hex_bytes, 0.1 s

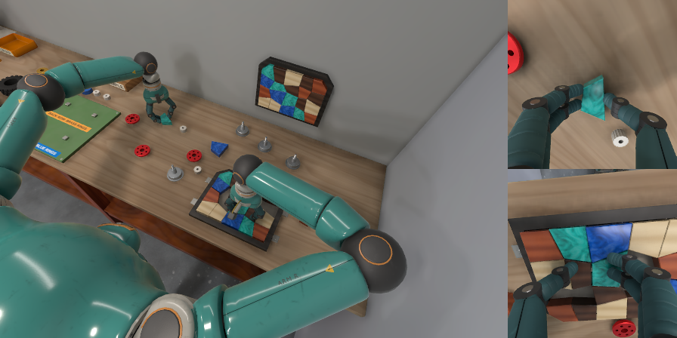R 21 687 323, 0 100 2, -90 0 43, 39, tips 0 -28 146, 12 27 147, -12 28 146. L -320 706 747, 1 100 1, 89 -2 46, 25, tips 0 23 145, 12 -19 146, -12 -21 146. Base. Camera 1610, 6 81 58, 100 -7 0

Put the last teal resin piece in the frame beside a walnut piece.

7F27F079880380388E7908007D68008008008008008008007FF8017978027FE83AE9C800800800800800800800800800800800800
